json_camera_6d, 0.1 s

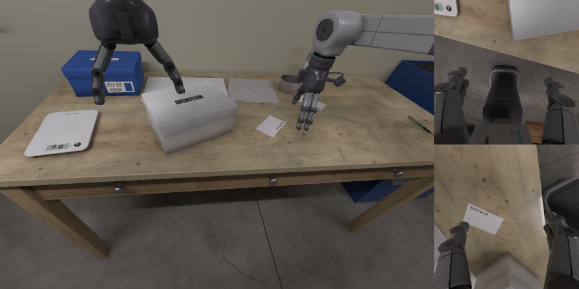R 269 -107 608, -7 73 68, -13 67 -73, 126, tips 0 -75 146, 12 74 147, -12 74 147. L -148 -106 361, -8 70 71, 95 -17 28, 126, tips 0 75 145, 12 -74 147, -12 -74 147. Camera 469, 7 -70 -71
{"right": {"position": [0.269, -0.107, 0.608], "rotation": [0.988, 0.145, -0.048, -0.135, 0.672, -0.728], "gripper": 0.126, "thumb": [0.000, -0.075, 0.146], "index": [0.012, 0.074, 0.147], "middle": [-0.012, 0.074, 0.147]}, "left": {"position": [-0.148, -0.106, 0.361], "rotation": [-0.317, -0.688, 0.653, 0.945, -0.174, 0.275], "gripper": 0.126, "thumb": [0.000, 0.075, 0.145], "index": [0.012, -0.074, 0.147], "middle": [-0.012, -0.074, 0.147]}}

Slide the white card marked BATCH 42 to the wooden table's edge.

{"right": {"position": [0.263, -0.088, 0.635], "rotation": [0.997, 0.035, 0.063, 0.022, 0.686, -0.727], "gripper": 0.126, "thumb": [0.000, -0.075, 0.146], "index": [0.012, 0.074, 0.147], "middle": [-0.012, 0.074, 0.147]}, "left": {"position": [-0.148, -0.106, 0.361], "rotation": [-0.317, -0.689, 0.652, 0.946, -0.174, 0.275], "gripper": 0.126, "thumb": [0.000, 0.075, 0.145], "index": [0.012, -0.074, 0.147], "middle": [-0.012, -0.074, 0.147]}}
